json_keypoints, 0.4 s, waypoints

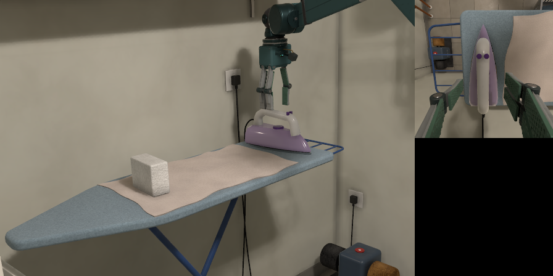R 484 -1018 1056, 0 0 -100, 72 69 0, 90. Camera 576 833 1417, 9 -96 -26, -100 -8 -5
{"arm": {"points": [484.1, -1017.4, 1176.0, 444.0, -1055.6, 1056.1, 523.6, -979.5, 1055.8]}}

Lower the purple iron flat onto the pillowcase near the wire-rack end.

{"arm": {"points": [483.5, -1018.6, 1125.7, 444.4, -1058.0, 1005.9, 522.1, -979.8, 1005.6]}}
